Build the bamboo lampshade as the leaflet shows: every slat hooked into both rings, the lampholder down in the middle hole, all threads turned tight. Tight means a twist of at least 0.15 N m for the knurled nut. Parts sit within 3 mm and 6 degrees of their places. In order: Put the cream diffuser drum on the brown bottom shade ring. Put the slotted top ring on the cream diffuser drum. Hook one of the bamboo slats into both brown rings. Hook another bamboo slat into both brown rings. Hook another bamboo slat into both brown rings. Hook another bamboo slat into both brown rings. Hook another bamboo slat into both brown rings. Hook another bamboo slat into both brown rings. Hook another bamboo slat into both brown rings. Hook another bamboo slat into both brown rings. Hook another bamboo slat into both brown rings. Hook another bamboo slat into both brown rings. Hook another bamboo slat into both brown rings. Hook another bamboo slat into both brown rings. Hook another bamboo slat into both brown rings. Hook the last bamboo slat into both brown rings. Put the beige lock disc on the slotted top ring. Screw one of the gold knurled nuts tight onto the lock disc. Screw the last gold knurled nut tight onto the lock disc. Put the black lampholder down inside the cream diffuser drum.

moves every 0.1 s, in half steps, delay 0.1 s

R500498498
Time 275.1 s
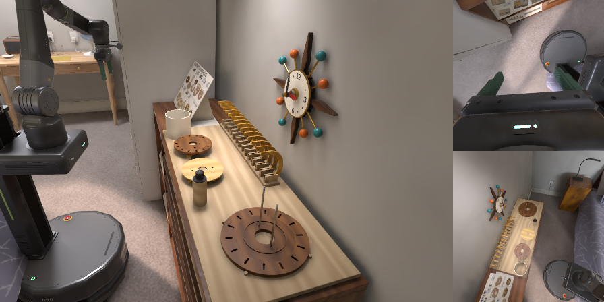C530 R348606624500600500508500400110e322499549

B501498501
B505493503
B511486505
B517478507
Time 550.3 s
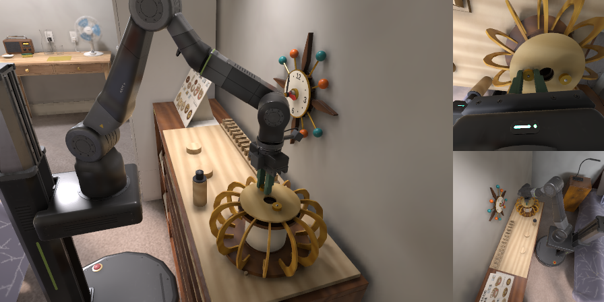C530 R532622410500600500543500410022e460510436

R498500502500604500500
R498500500500604500500
R498500500500604500500
R498500500500604500500
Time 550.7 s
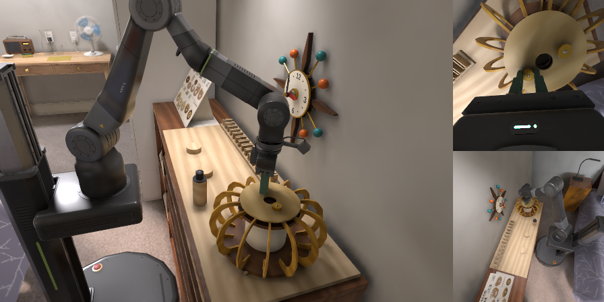C530 R532622410500600500467500406022e460510436

R498500500500604500500
R498500500500606500500
R498500500500606500500
R498500500500604500500
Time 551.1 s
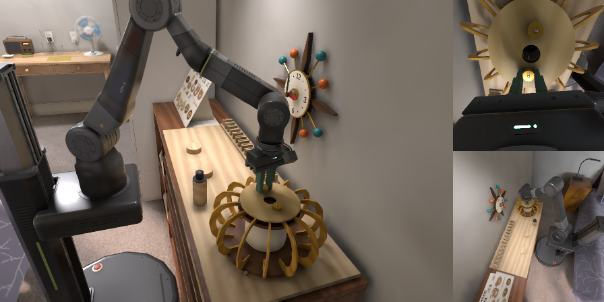C530 R532622410500600500409500458022e460510436

R498500500500604500500
R498500500500604500500
R498500500500604500500
R498500500500604500500
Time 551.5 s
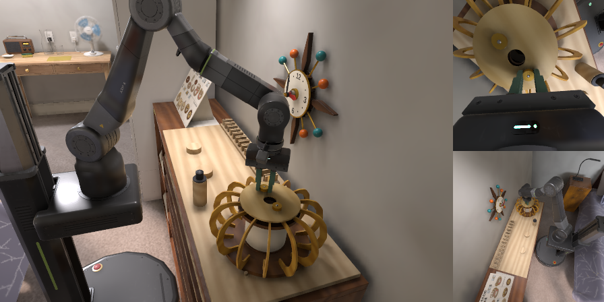C530 R532622410500600500410500543022e460510436

R498500500500604500500
R498500500500604500500
R498500500500604500500
R498500500500598500500
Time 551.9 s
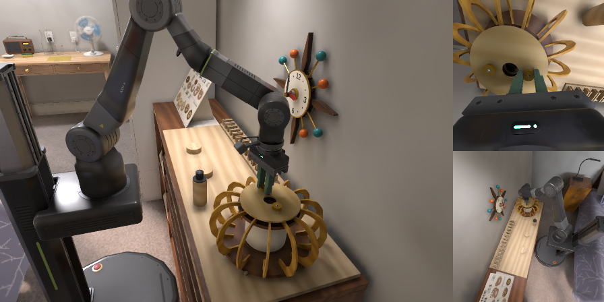C530 R532622410500600500457500590022e460511436

R498500500500562500500
hold
hold
R498500502500500500500
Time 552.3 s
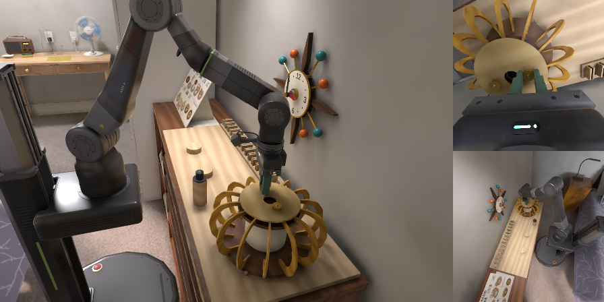C530 R532622410500600500493500600022e461511436

hold
hold
R498500500500500500510
hold
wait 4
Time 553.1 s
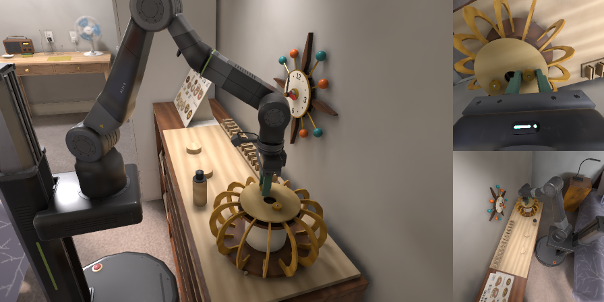C530 R532623410500600500493500600032e461511436

R498498502500492500500
R498498502500456500500
R496498501500418500500
R496498501500400500500
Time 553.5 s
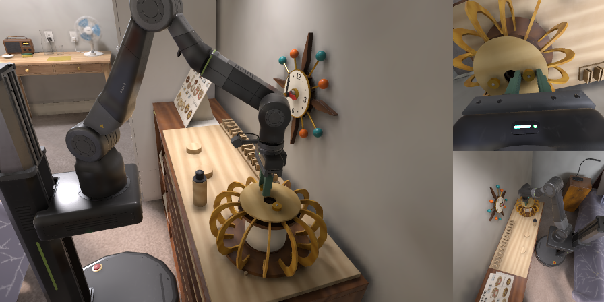C530 R532623410500600500471500596032e461511436

R498498502500396500500
R498498502502394500500
R498498502502394500500
R498498500500396498500
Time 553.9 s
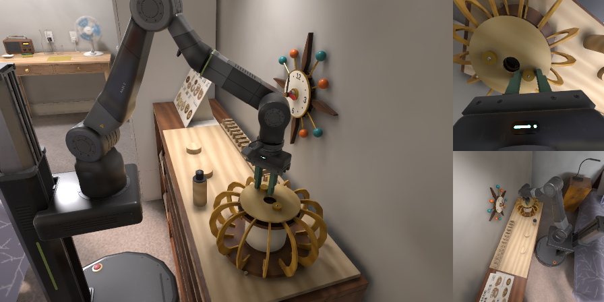C530 R532623410500600500412499547032e461511436

R498498502500396498500
R498498502500396500500
R498498502500396500500
R498498502500396500500
